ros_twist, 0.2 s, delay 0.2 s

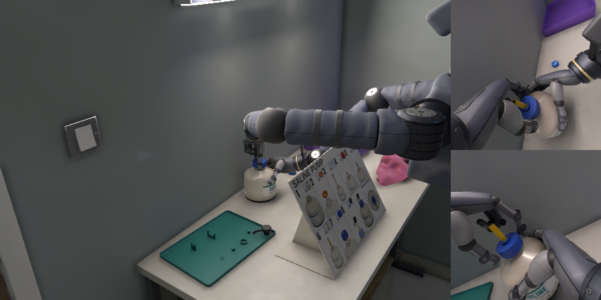R 648 98 85, 31 87 -39, 94 -34 0, 96, tips 14 -20 119, 22 108 123, 5 109 123, -12 107 121, -28 104 102. L 649 104 143, 0 0 -100, -68 74 0, 58, tips 16 -10 125, 23 -83 126, 6 -83 125, -10 -41 64, -22 -39 58. Base. Camera -217 1121 775, 66 -64 -40, -71 -70 -6

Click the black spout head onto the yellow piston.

right_twist: {linear: {x: 0.000, y: 0.000, z: 0.000}, angular: {x: 0.00, y: 0.00, z: 0.00}}
right_gripper: {position: 0.096}
right_thumb: {thumb_x: 0.000, thumb_y: 0.000, thumb_z: 0.000}
right_index: {index_x: 0.000, index_y: 0.000, index_z: 0.000}
right_middle: {middle_x: 0.000, middle_y: 0.000, middle_z: 0.000}
right_ring: {ring_x: 0.000, ring_y: 0.000, ring_z: 0.000}
right_little: {little_x: 0.000, little_y: 0.000, little_z: 0.000}
left_twist: {linear: {x: 0.000, y: 0.002, z: 0.061}, angular: {x: 0.04, y: 0.00, z: 0.00}}
left_gripper: {position: 0.058}
left_thumb: {thumb_x: 0.000, thumb_y: 0.000, thumb_z: 0.000}
left_index: {index_x: 0.000, index_y: 0.000, index_z: 0.000}
left_middle: {middle_x: 0.000, middle_y: 0.000, middle_z: 0.000}
left_ring: {ring_x: 0.000, ring_y: 0.005, ring_z: 0.003}
left_little: {little_x: 0.000, little_y: 0.000, little_z: 0.000}
cmd_vel: {linear: {x: 0.000, y: 0.000}, angular: {z: 0.00}}
